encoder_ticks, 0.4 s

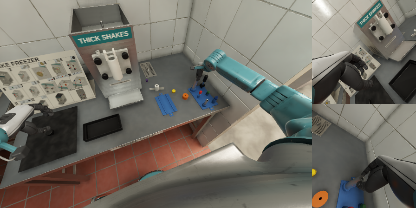R joints 40 53 -34 85 31 -66 52, 562 -461 844, 0 0 -100, 87 -50 0, 8, tips 15 30 124, 16 64 125, 6 44 72. L joints 32 80 -40 140 25 -53 64, 449 278 969, 31 -5 -95, -94 16 -31, 36, tips 16 -21 124, 24 -72 125, 6 -72 125. Torso joints 301. Base. Camera 138 -25 1345, 53 -20 -82, -35 -94 0
2500,2655,1658,3021,2403,1294,2636,8,15,30,124,16,64,125,6,44,72,2409,2958,1590,3641,2331,1442,2772,36,16,-21,124,24,-72,125,6,-72,125,301,0,0,2048

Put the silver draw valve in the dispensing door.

2505,2659,1660,3031,2407,1281,2635,0,16,37,123,16,58,124,6,44,68,2409,2959,1590,3641,2330,1442,2772,36,16,-21,124,24,-72,125,6,-72,125,301,0,0,2048
